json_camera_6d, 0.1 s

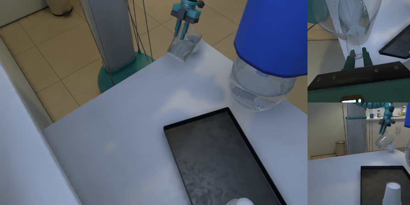R 112 -293 993, -21 79 58, 80 48 -37, 22. Camera 1584, -5 -55 -83
{"arm": {"position": [0.112, -0.293, 0.993], "rotation": [0.567, -0.386, 0.728, 0.797, 0.481, -0.365], "gripper": 0.022}}

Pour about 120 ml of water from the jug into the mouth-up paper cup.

{"arm": {"position": [0.114, -0.299, 0.990], "rotation": [0.561, -0.361, 0.745, 0.797, 0.479, -0.368], "gripper": 0.000}}
